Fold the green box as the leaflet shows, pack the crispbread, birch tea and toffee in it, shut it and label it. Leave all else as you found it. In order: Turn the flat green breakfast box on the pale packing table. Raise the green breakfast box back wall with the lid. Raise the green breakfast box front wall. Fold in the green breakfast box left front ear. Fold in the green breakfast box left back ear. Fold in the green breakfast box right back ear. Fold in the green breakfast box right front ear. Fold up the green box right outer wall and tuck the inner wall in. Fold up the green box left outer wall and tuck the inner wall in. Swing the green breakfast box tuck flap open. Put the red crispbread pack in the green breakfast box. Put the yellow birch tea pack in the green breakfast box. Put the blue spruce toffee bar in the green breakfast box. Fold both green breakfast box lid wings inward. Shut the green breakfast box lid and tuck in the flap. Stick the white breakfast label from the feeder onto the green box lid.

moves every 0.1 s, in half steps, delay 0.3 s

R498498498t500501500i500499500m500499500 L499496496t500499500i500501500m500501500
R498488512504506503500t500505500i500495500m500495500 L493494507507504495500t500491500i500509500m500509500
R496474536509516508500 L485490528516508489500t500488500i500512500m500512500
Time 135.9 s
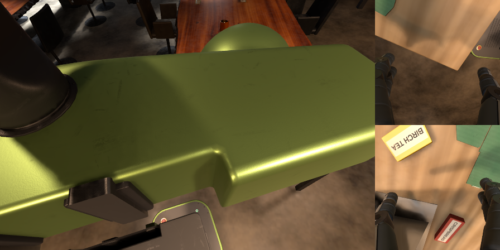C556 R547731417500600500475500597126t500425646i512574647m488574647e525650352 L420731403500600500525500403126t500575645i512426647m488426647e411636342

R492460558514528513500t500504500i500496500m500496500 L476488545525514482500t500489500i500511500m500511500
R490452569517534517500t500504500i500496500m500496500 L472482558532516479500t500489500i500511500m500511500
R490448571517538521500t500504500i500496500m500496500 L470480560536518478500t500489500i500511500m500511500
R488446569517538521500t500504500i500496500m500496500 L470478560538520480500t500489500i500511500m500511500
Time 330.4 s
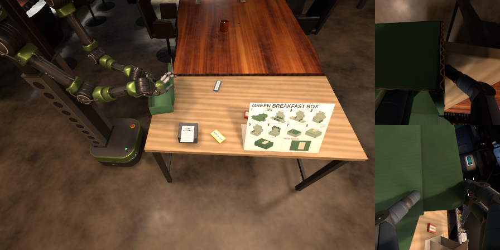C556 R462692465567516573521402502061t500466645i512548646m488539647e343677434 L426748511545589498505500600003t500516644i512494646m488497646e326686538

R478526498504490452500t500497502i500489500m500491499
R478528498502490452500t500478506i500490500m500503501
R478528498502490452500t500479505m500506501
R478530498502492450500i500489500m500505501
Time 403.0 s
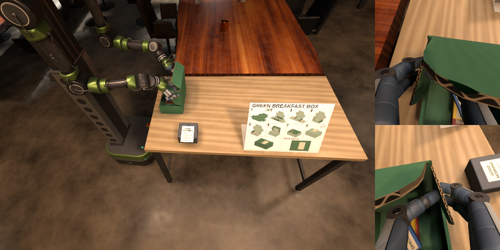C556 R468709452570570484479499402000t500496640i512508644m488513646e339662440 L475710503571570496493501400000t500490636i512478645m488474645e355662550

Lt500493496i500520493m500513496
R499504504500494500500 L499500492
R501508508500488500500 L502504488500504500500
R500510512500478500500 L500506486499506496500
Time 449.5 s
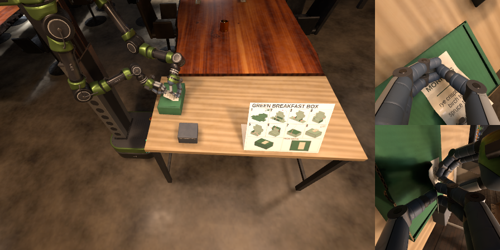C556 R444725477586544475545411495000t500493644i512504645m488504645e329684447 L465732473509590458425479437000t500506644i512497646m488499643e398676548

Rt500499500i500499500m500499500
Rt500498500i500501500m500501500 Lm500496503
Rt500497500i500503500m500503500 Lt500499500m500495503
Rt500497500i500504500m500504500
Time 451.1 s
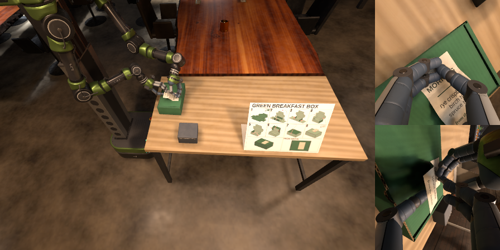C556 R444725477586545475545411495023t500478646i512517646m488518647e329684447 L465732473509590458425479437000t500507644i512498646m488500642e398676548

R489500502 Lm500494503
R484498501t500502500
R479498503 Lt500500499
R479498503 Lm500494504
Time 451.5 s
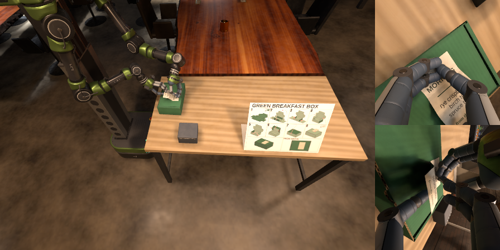C556 R444725477586545475545411495021t500480645i512518646m488518647e329684447 L465732473509590458425479437000t500507644i512498646m488500642e398676548

R479498505 Lt500496498i500504498m500496503
R477498504 Lt500486494i500510495m500502501
R475498506t500502499 Lt500479488i500516491m500508497
R471500505t500503499 Lt500480488
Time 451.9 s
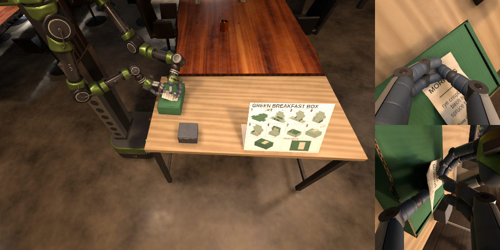C556 R441725477586544475545411495021t500480646i512518646m488518647e327684445 L464732473509590458425478437000t500508644i512499646m488501641e397677548

R466500507 Lt500481489m500508497
R469498505 Lt500482490
hold
Li500513492
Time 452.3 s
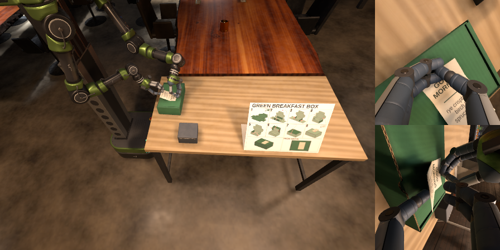C556 R437725478586544475545411495020t500480646i512518646m488518647e326683444 L464733473509590458425478437000t500504642i512501645m488503640e397676548

L498508502t500482490
hold
hold
Rt500499500
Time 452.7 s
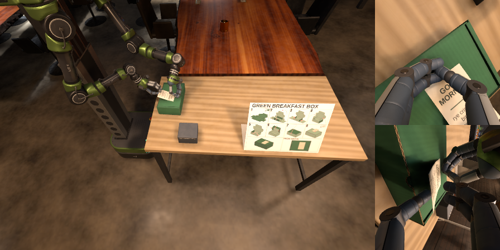C556 R434725478586544475545411495018t500482645i512518646m488518647e324682441 L464733473509590458425479437000t500504642i512501644m488502641e397676548

hold
Ri500496500m500495500 L500498502
L501482504
Ri500496500m500495500 L504470511504494503500m500508497
Ri500495500m500495500 L503462521509486508500t500482490
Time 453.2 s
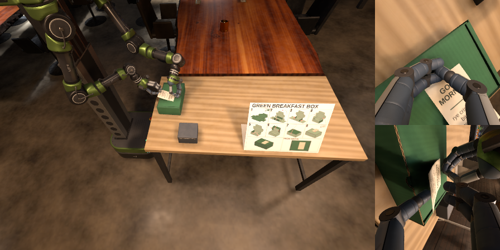C556 R434725478586545475545411495018t500482645i512517646m488517647e324682441 L465733473509590458425478437000t500504642i512501644m488503641e398676548

Rm500495500 L497466530514476513500
Ri500495500m500495500 L492472535517470517500
Ri500495500m500494500 L492478535519466519500
Ri500495500m500495500 L494480536519466519500
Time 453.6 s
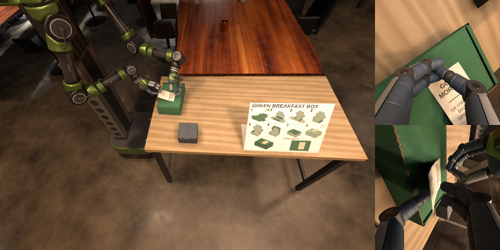C556 R434725478586545476545411495013t500481645i512511646m488510647e324682441 L465728475508593463430479432000t500503642i512501645m488501642e397677549

Ri500495500 L494482536519466519500
Rt500506498i500497498m500496498 L494482537519466517500t500485492i500512494m500508497
Rt500514495i500492496m500491495 L492482535519468517500t500491495i500507496m500503499
Rt500520490i500487492m500486491 L492482535519468517500t500497498i500502499m500498501
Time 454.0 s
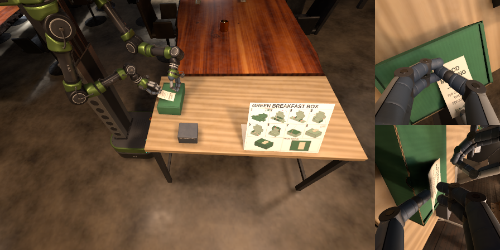C556 R434725478586545476545411495007t500481645i512506647m488505647e324682441 L464725482503597475447480417000t500503643i512501645m488501642e395678550

Rt500518491i500487493m500487492 L495486528516474515500t500503501i500497501m500493503
Rt500517492i500485493m500486493 L497492518
Ri500486493
hold
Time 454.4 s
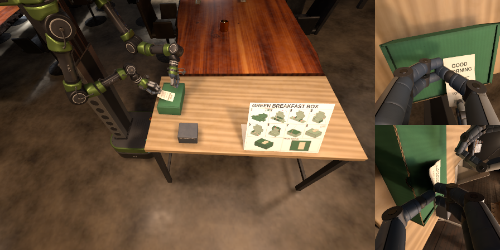C556 R434725478586545476545411495000t500489642i512503644m488501644e324682441 L463722488497599485465485407000t500505643i512499645m488499643e394679551

hold
R506490499502496502500
R516480499501494506500i500486492 Lm500501500
R527480496501492508500
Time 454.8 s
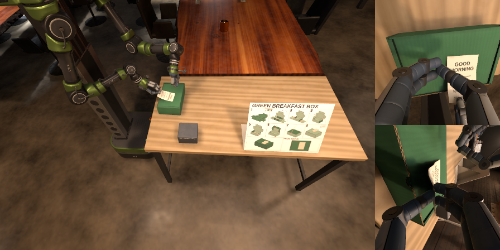C556 R434725478586545476545411495000t500489642i512502644m488500644e324682441 L463722488496599487468486406000t500506644i512498646m488494646e394679551

R533486495500490510500
R534500493500490510500
R529508495500492510500
R521518495
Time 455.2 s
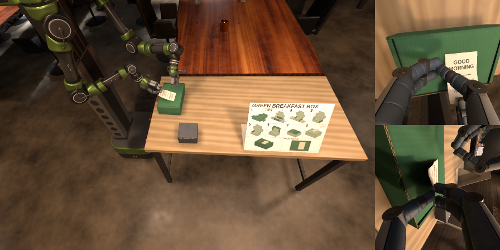C556 R437723478585548479548412496000t500489642i512502644m488500644e325683443 L463722488496599487468486406000t500506644i512498646m488494646e394679551

R512522498 Lm500501500
R504518501
R500510500
hold
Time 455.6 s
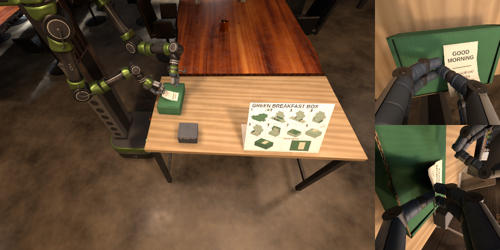C556 R442724477584552482553415498000t500489642i512502644m488500644e327684448 L463722488496599487468486406000t500506644i512498646m488495646e394679551

hold
R498500502
hold
L492502487
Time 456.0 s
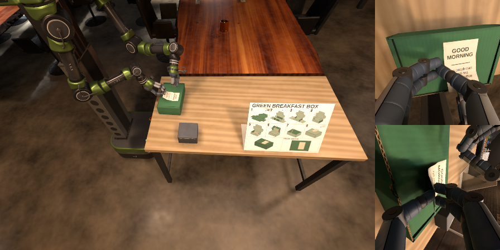C556 R443726477583552482553415498000t500489642i512502644m488500644e328684449 L463722488496599487468486406000t500506644i512498646m488495646e394679551

L484510461
L476520435
L472524422
L473530431
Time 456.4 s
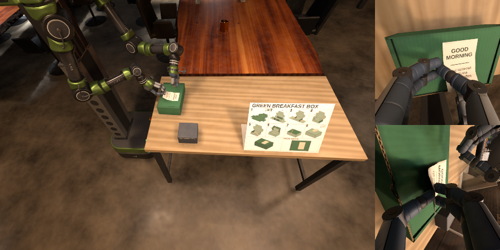C556 R443727477583552482553415498000t500489642i512502644m488500644e328684449 L463722487496599487468486406000t500506644i512498646m488495646e394679551

L475538453
L484542477
R502498502 L491540494
L496536501
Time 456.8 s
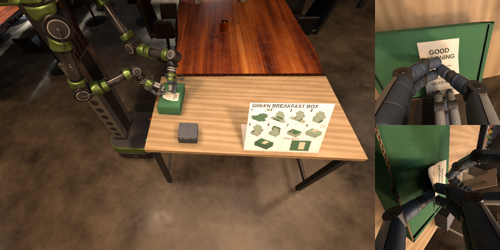C556 R443727477583552482553415498000t500489642i512502644m488500644e328684449 L458727475496599487468487406000t500506644i512498646m488495646e394677546

L497534504
L497532504t500499500i500501500
Rm500485492 Lt500495499i500502500m500500501
Lt500487494i500509496m500507498
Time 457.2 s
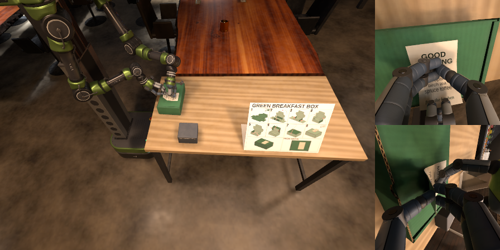C556 R443727477583552482553415498000t500489643i512502644m488501645e328684449 L457732474496599487468486406000t500506644i512498645m488498644e393678546

Lt500479488i500514492m500513494
L497528504
Lt500481490
hold
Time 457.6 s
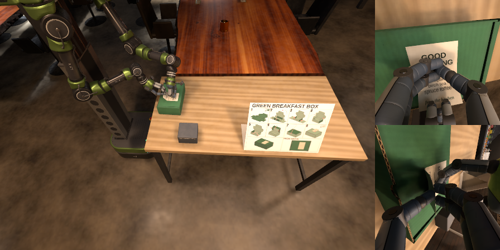C556 R443727477583552482553415498000t500489643i512501644m488500645e329684449 L457733473496599486468485406000t500505643i512501644m488499644e394677546

hold
Rt500509496i500493496m500492496
Rt500499500i500499500m500499500
Rt500498500i500502500m500501500
Rt500498500i500503500m500503500
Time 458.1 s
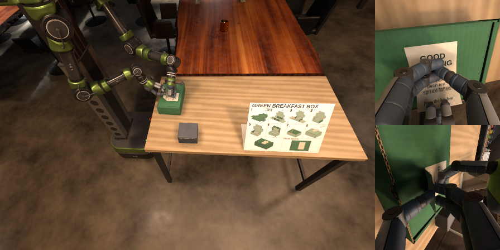C556 R443727477583552482553415498000t500489643i512501644m488500645e329685449 L457733473496599486468485406000t500504641i512501643m488500643e394677545

Rt500498500i500505500m500505500
Rt500493500i500513501m500513501
Rt500487501i500517502m500519501
Rt500485501i500515502m500516501
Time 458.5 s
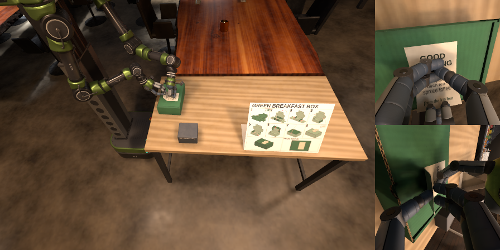C556 R443727477584552482553415498001t500484644i512503644m488501645e329685449 L457733473496599486468485406000t500503641i512501643m488500643e394677545

Rt500486501
Rt500489501m500505501
Ri500502500m500502500
hold
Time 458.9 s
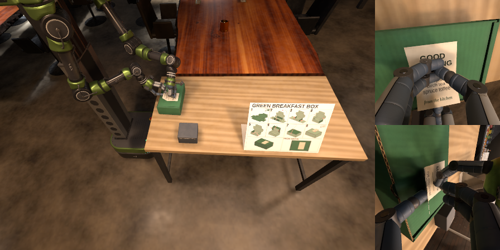C556 R443726477584552483553415498031t500472645i512520646m488519646e328684449 L458733473497599486468485406000t500503641i512501643m488500643e394677545

Rt500500501m500501500
R504500499t500501500
Rt500502500
R505498497t500503500
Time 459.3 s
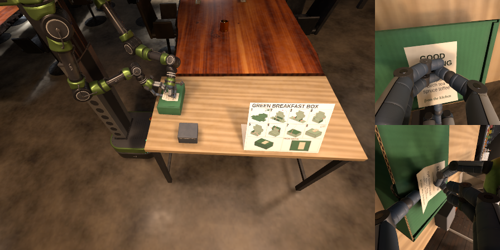C556 R443726477583552483553415498041t500464645i512522646m488522647e328684449 L458733473497599486468485406000t500503641i512501643m488500643e394677545

R504498499t500503501
R504500499t500503501
Rt500503500
Rt500502500
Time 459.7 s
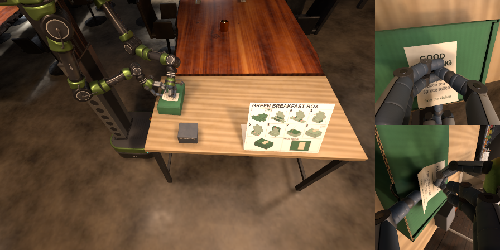C556 R443726477583552483553415498039t500466645i512522646m488523647e328685449 L458733473497599486468485406000t500503641i512501643m488500643e394677545

hold
hold
R498500500
R494500501
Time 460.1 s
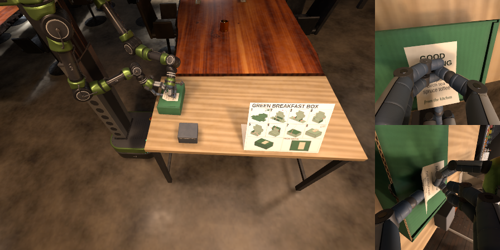C556 R443726477583552482553415498035t500471646i512522646m488523647e329685449 L458733473497599486468485406000t500503641i512501643m488500643e394677545

R488500502t500499500
R483498503
R483498503
Rt500502499
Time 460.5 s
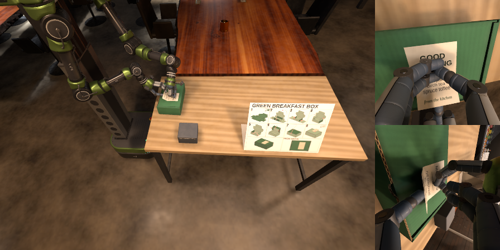C556 R443726477584552482553415498035t500471646i512522646m488523647e328684449 L458733473497599486468485406000t500503641i512501643m488500643e394677545

hold
Rt500503498
Rt500503499
Rt500503500
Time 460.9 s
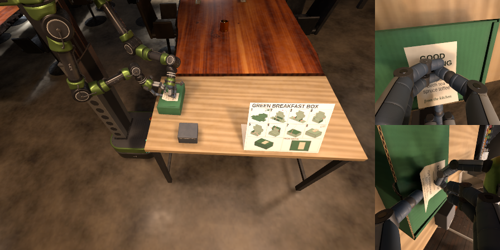C556 R442726477584551482552415498037t500468647i512522646m488523647e327684448 L457733473497599486468485406000t500503641i512501643m488500643e394678546

Rt500504500
R502500500t500504500
R504500501
hold
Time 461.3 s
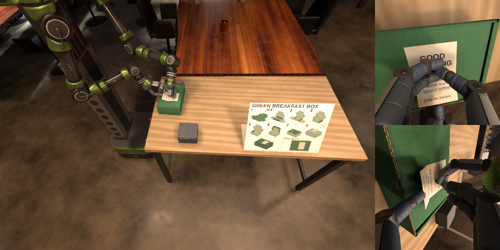C556 R440726477584552482553415498034t500472645i512522646m488523647e327684447 L457733473497599486468485406000t500503641i512501643m488500643e394677545

R504502501
R504502501
hold
hold
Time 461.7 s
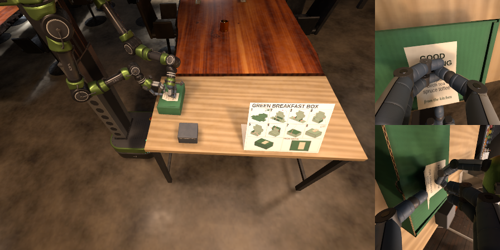C556 R441726477584552482553415498030t500476645i512522646m488523647e327684448 L458733473497599486468485406000t500503641i512501643m488500643e394677545

hold
R494500501
R488500502
R481500503
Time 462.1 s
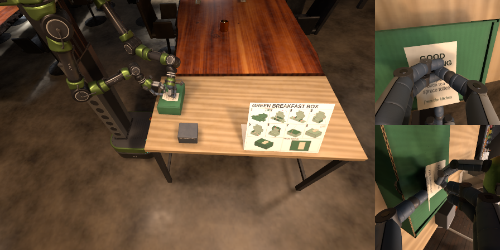C556 R441726477584552482553415498030t500476645i512522646m488523647e327684448 L458733473497599486468485406000t500503641i512501643m488500643e394677545

R477500504
R473500504
R471500505
R479500503
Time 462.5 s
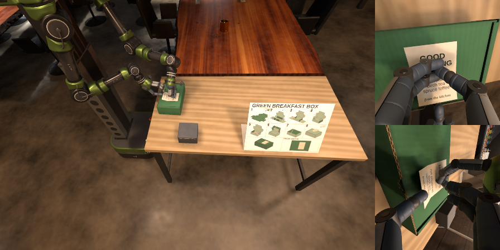C556 R439726478584552482553415498030t500476645i512522646m488523647e325683446 L458733473497599486468485406000t500503641i512501643m488500643e394677545

R488502502
hold
hold
R502500500
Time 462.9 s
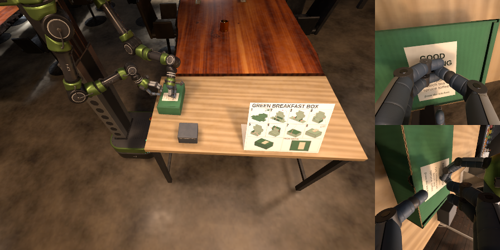C556 R434726478584552482553415498030t500476645i512522646m488523647e323682443 L458733473497599486468485406000t500503641i512501643m488500643e394677545

hold
R495494491t500491500i500509500m500509500 L497516508
R480486476t500485500i500516500m500515500 L497500508
R466478460i500514500 L507492505
R455474452 L526492502
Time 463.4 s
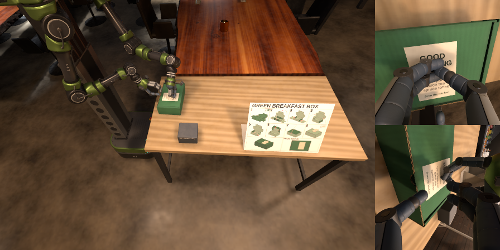C556 R434725478584552482553415498033t500474645i512524646m488525647e323682443 L458733473497599486468485406000t500503641i512501643m488500643e394677545

R452470449 L535502498i500513494
R452468449 L525516498t500485492i500512494m500510495
R452470447m500501500 L510524502t500483491i500514493m500512494
R454470448500500500500
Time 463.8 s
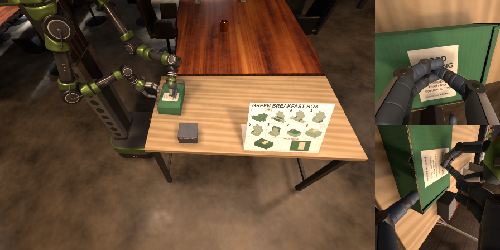C556 R428722470583552483553415498059t500461645i512538646m488537647e314679441 L461733473496599487468486406000t500502642i512500644m488499644e396676544

R463478457 L495514505
R480486474 L483496505
L458488507
R500498498 L427488512t500483490i500513493
